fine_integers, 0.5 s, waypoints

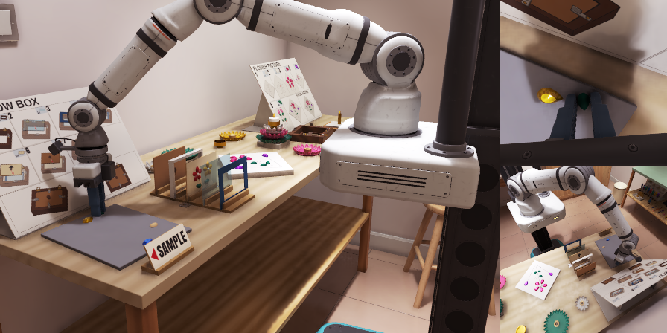R 655 305 780, 0 0 -100, 29 -96 0, 16. Base. Camera -43 1089 1200, 36 -88 -31, -93 -37 0
65507,30527,77989,-31072,-4614,16,1580,0,0,0

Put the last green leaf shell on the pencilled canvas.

65545,30542,77860,-31059,-4610,31,1289,4,-1,0
